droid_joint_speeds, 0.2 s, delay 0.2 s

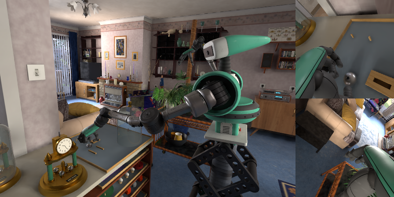R joints 95 75 -30 99 -97 115 -163, 380 -426 1322, -1 -1 -100, 100 -1 -1, 96, tips 15 -12 123, 21 106 124, 4 106 125, -13 107 122, -28 104 102. L joints 60 29 -49 51 20 -67 74, 681 360 841, 9 -6 -99, -62 -79 0, 27, tips 16 -18 106, 16 -75 108, 6 -43 75, -10 -40 66, -21 -39 60. Torso joints 287. Base. Camera -65 957 1332, 49 -84 -22, -86 -51 4

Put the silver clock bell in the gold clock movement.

[0.00, 0.00, 0.00, 0.00, 0.00, 0.00, 0.00, 0.00, 0.000, 0.000, 0.000, 0.000, 0.000, 0.000, 0.000, 0.000, 0.000, 0.000, 0.000, 0.000, 0.000, 0.000, 0.000, -0.02, -0.08, -0.01, -0.17, -0.04, 0.14, 0.01, 0.72, 0.000, 0.000, 0.000, 0.000, 0.000, 0.000, 0.000, 0.000, 0.000, 0.000, 0.000, 0.000, 0.000, 0.000, 0.000, 0.000, 0.000, 0.000, 0.00]
